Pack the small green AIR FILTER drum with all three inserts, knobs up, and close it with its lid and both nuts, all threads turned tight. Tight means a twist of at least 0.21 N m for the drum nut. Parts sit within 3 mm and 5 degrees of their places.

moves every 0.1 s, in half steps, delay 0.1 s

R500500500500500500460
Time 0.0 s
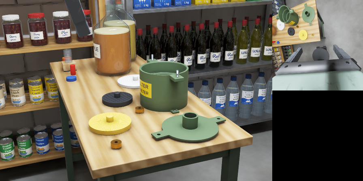C521 R475526403520593532526526407110e389443427

R500506513497494499460
R501516536493484495460
R499526559488468490476
R499534572483450484500
R499538577481440481500
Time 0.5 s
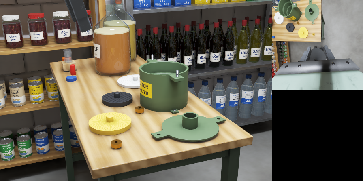C521 R475531415520594529550516415046e386442430

R499540580480438479500
R499542580482436478500
R499542580483436480500
R498540578483436480500
R496540579482434478500
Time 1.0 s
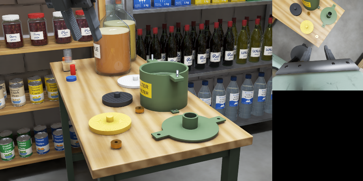C521 R474543437523594525591489460046e383442433

R497542576482434478500
R499542575482434478500
R498542573482432478500
R496542574482432478500
R498542573481434476500
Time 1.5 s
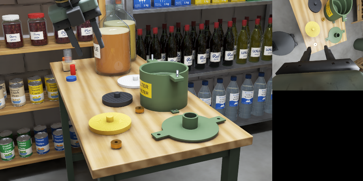C521 R472555458527593525591467526046e387443435

R498542573483434475500
R497544572483434475500
R498544571480434474500
R499546572480434474500
R500546574482436473500
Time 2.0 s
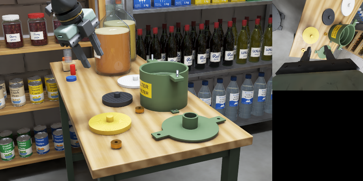C521 R471568479533590528546459579046e400445437

R501546576481436472500
R501548576481438472500
R503550575481440472500
R504550572480440470500
R505550574479440468500e547534573
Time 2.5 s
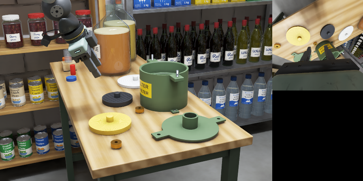C521 R471581500539586534481472594046e417452448

R507550573479444468500
R507548569482450469500
R505544558485456472500
R506536546489468479500
R507530535495480487500
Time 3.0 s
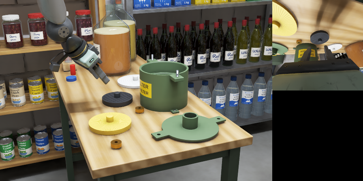C521 R472594517546580540437497577046e426463467

R505518522498490492500
hold
R500500500
hold
hold
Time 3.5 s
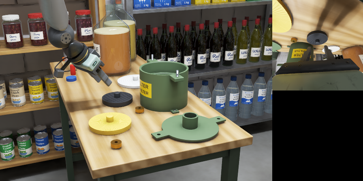C521 R473597520547578541433500575046e427466470

R508508507495500507500
R522520516486500516500
R531532525476500528500
R534538527471500535500
R532538526471500535500
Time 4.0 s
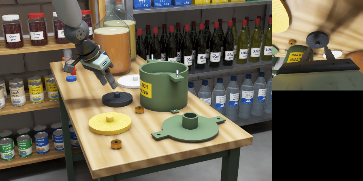C521 R479603525530591527433500574046e428471479

R524538519474500532500
R514536510481500524500
R509534504489500513500
R503522501494500505500
R500510500
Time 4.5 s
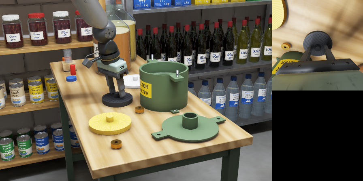C521 R483612528513599512433500574046e431482489

hold
hold
R500500500502500499460
R500500500502500499460
R500500500500500500472
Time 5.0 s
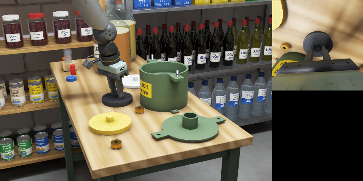C521 R483612528513598512433500574020e431482489

hold
hold
R500484500
R500462500
R500430500
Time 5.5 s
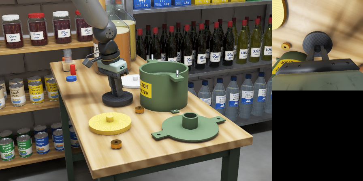C521 R483608528513598512433500574021e429480488

R500404500
R504388498
R512386496
R531394495
R557408493
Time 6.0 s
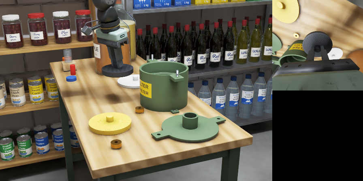C521 R485582528513598512433500574021e421468481

R585432490
R602454488
R609478488
R609498488
R592520490
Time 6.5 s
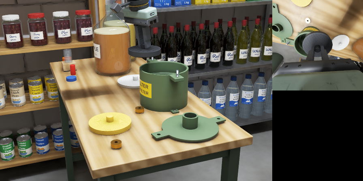C521 R513569525512599512433500574021e434475478

R568542492
R541552497
R518554500500500500500
R504546500
R500534500
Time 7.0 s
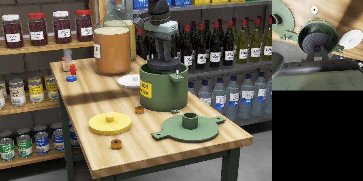C521 R524581525512599512433500574021e443486479

R500518500
hold
hold
R498502501
R498514501
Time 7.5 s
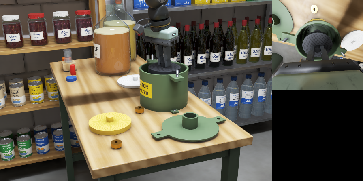C521 R524584525513599512433500574021e444488480

R499528498e501512511
R499538498e504516512
R498544501
R500548500
R500546500
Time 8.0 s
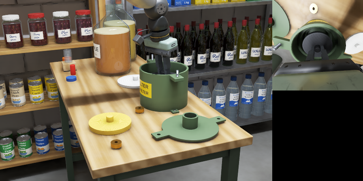C521 R524595525512599512433500574021e446493482

R500546500
R500544500
R500540500
R499534498
R499526498
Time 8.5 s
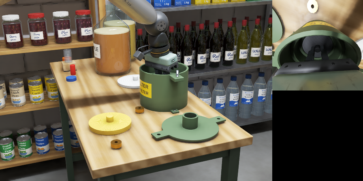C521 R524607524512599512433500574021e449500483

R500518500
hold
hold
R500504500500500500525
hold
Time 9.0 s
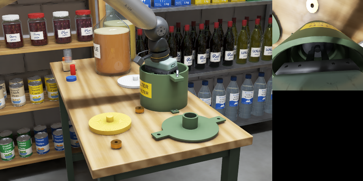C521 R524609524513598512433500574029e449501484

hold
hold
R500496500
R500474500
R497446499501502497500
R489420492502504495500
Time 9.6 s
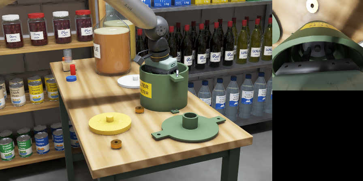C521 R524606524513598512433500575046e448497483

R481406485503506494500
R465406471504508491500
R447418458506508490500
R433438445506508490500
R426458435506508490500
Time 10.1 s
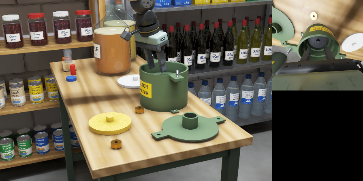C521 R514582516522596516438501579046e433471474

R420476433506508490500
R418490430507508492500
R419504427507508492500
R419516427507508492500
R421528431505508493500
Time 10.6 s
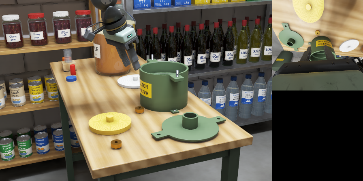C521 R493578496533592520445501584046e419455458

R428536431505508493500
R437540440505506493500
R450540452504504495500
R466536470504504498500
R481530481502502499500
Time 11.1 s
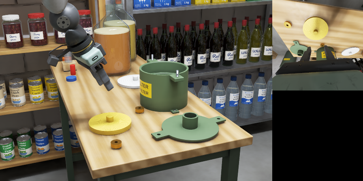C521 R476588480540589523450500587046e423454443

R491520491
R498506496500500500500
R500500500
hold
R501504502
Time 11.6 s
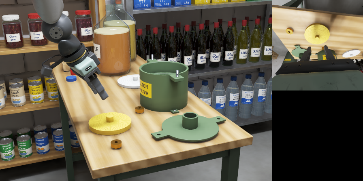C521 R474592478541588523451500587046e425456442

R504522503502500499500
R508542503501500497500
R514556506503500496500
R516562510503500494500e571558494
R518556509e562556497
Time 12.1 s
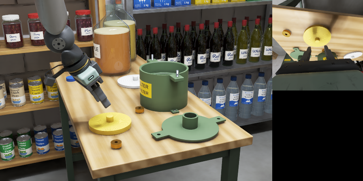C521 R477602479542587524451500587046e439466442

R515546508501500497500
R513532507
R509524504
R505512502
hold
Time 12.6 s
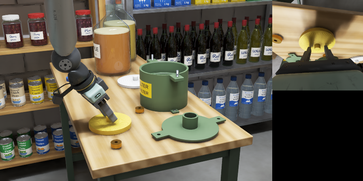C521 R480612481544586525451500587046e447474443

hold
hold
R500500500500500500460
R500500500500500500460
R500500500500500500475
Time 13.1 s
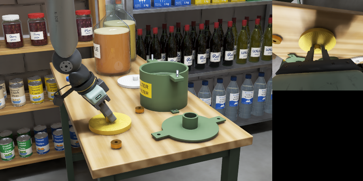C521 R480612481544586525451500587020e447474443

hold
R500496500
R501476502
R505454506
R515428515
R527410526500498500500
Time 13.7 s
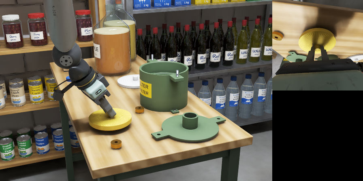C521 R481605482544586525451500587020e439466444

R537406537
R547410543
R556418552
R564428559
R570440565500498500500
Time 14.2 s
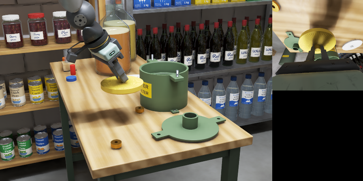C521 R493580494544586526450500587020e422456454

R572448569
R577458570
R579468574
R575488569499498498500
R569506563
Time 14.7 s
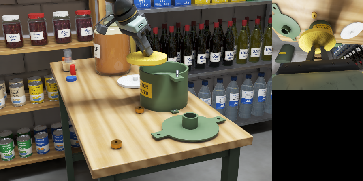C521 R514569514543587526449500586020e424464471

R555528550502498499500
R538544534502498499500
R520550517
R505550504
R499540498
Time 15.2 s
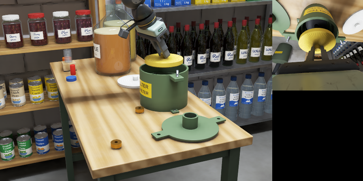C521 R524577525543586526448500585020e432474478

R499528498
hold
R498504501
hold
R500500500
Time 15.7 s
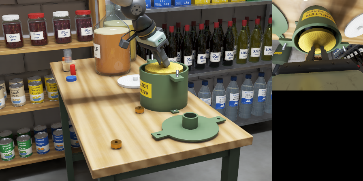C521 R524584525543586527448500585020e435477478

R500502500
R500514500
R500530500
R500542500501500497500
R500548500
R500544500500500500500
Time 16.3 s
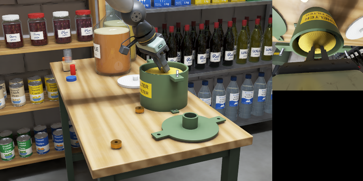C521 R524590525544586527448500585020e438480479

R500538500
R500530500
R500522500
hold
R499502498
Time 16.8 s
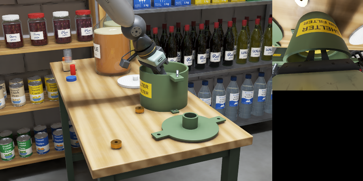C521 R524600525544586527448500585020e442485480

hold
hold
R500502500500500500526
hold
R500502500
hold
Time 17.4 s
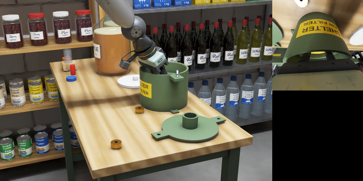C521 R524600525544586527448500585046e442485479

R498486501
R496458502502498499500
R485434515503492496500
R466422534506486495500
R445428555508482494500
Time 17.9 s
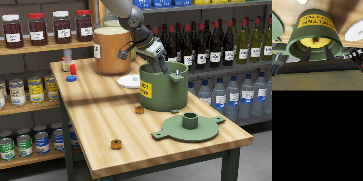C521 R520587529544584532443499582046e437477476

R433442566507482492500
R424470580507482492500
R424498584509482491500
R431528583506484490500
R436550581506486490500
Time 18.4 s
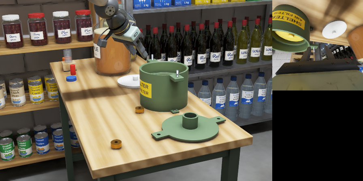C521 R500582549544578545430499571046e429471478

R445560576505486493500
R463558564506490495500
R478546557504494495500
R489534544503496496500e512536528
R497520529
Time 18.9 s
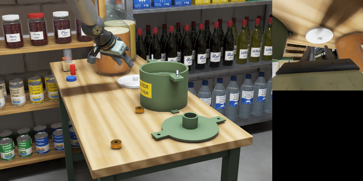C521 R490596566544573552424500565046e432482488

hold
R501500502
hold
hold
R510516511
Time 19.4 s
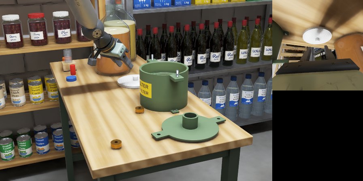C521 R490597568544573552424500565046e433484489

R521532523
R531542533498500501500
R532542535
R529542530499500503500
R521538523
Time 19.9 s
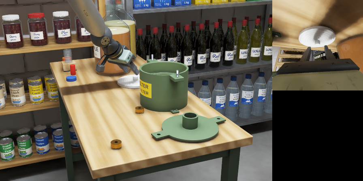C521 R497608576543574551424500565046e436497497

R515530515
R510522511
hold
R501502502
hold
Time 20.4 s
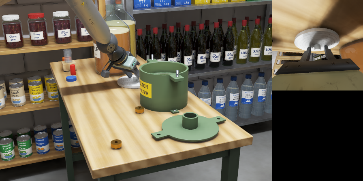C521 R499612579543574551424500565046e437503499

hold
R500500500500500500460
R500500500500500500460
R500500500500500500474
hold
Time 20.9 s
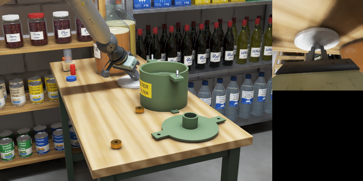C521 R499612579543574551424500565020e437503499

R502498499
R508480498500506500500
R521460498500514500500
R545440499500518500500
R571428497500516500500
R585420494500512500500
